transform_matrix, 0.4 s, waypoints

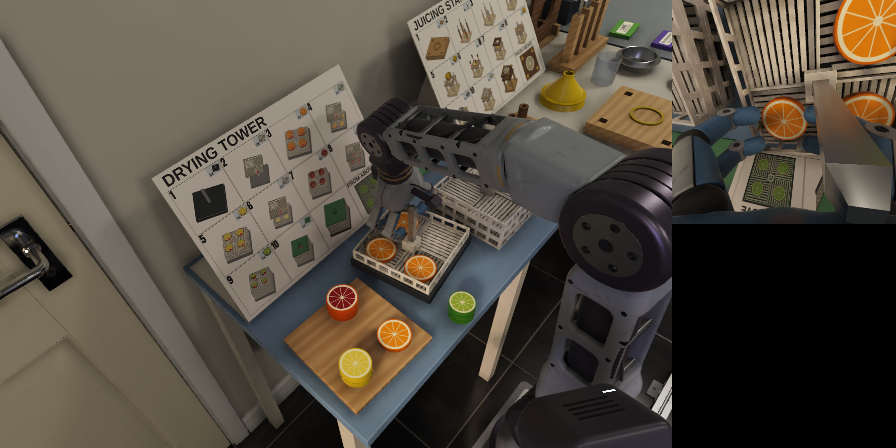R 708 -117 841, 4 -19 -98, -3 98 -19, 42, tips 19 -31 131, 18 28 130, -18 28 130, -18 -29 131. Camera 301 393 1538, 52 -44 -73, -71 -70 -9
matrix: -0.999 -0.032 0.036 0.708 -0.038 0.981 -0.188 -0.117 -0.029 -0.190 -0.981 0.841; gripper: 0.042; thumb: 0.019 -0.031 0.131; index: 0.018 0.028 0.130; middle: -0.018 0.028 0.130; ring: -0.018 -0.029 0.131

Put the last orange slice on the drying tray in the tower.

matrix: -0.999 -0.032 0.037 0.708 -0.039 0.981 -0.189 -0.117 -0.030 -0.190 -0.981 0.841; gripper: 0.052; thumb: 0.019 -0.034 0.133; index: 0.018 0.034 0.134; middle: -0.018 0.034 0.134; ring: -0.018 -0.035 0.134
